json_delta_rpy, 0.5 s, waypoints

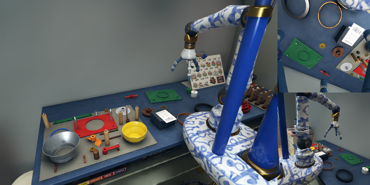R 369 23 311, -1 -1 -100, -4 100 -1, 142, tips 0 -89 143, 78 45 142, -77 45 142. Base. Camera -411 661 686, 82 -34 -47, -39 -92 0

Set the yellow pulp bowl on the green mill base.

{"arm": {"position": {"x": -11.0, "y": 168.6, "z": -77.8}, "rotation": {"roll": 0.5, "pitch": -0.1, "yaw": 2.9}, "thumb": {"thumb_x": 0.0, "thumb_y": 2.1, "thumb_z": 1.8}, "index": {"index_x": -3.2, "index_y": -2.0, "index_z": 2.2}, "middle": {"middle_x": 2.3, "middle_y": -1.4, "middle_z": 2.1}}}
